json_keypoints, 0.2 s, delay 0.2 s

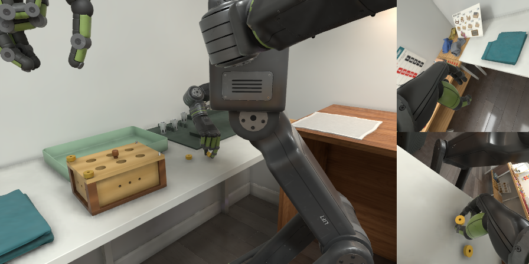R 166 -201 784, 8 9 -99, -74 68 0, 10, tips 16 29 125, 16 63 125, 6 45 63, -10 43 56, -22 42 51. L 207 481 1176, 1 0 -100, -94 -33 -1, 34, tips 15 -22 124, 23 -71 125, 7 -71 125, -10 -41 66, -21 -39 60. Base. Camera -26 768 1192, 22 -92 -31, -97 -22 -3
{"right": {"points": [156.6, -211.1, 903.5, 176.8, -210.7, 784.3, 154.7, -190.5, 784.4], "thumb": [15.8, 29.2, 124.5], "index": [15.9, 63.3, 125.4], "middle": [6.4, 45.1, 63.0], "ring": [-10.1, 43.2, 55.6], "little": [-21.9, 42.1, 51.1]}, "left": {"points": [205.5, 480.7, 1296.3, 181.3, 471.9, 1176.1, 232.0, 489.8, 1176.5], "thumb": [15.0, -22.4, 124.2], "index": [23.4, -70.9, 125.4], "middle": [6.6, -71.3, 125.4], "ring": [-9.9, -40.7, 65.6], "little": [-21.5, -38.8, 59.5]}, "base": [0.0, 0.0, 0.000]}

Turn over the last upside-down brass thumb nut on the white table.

{"right": {"points": [180.2, -184.1, 902.8, 174.3, -205.3, 784.4, 159.5, -191.8, 784.5], "thumb": [16.9, 41.3, 121.4], "index": [17.0, 52.3, 122.2], "middle": [6.4, 45.2, 62.9], "ring": [-10.4, 42.7, 55.8], "little": [-21.3, 41.2, 51.8]}, "left": {"points": [205.2, 480.8, 1296.3, 181.1, 472.0, 1176.0, 231.7, 489.9, 1176.5], "thumb": [14.9, -22.1, 124.2], "ring": [-10.0, -40.7, 65.2], "little": [-21.5, -38.9, 59.6]}, "base": [0.0, -0.1, 0.000]}
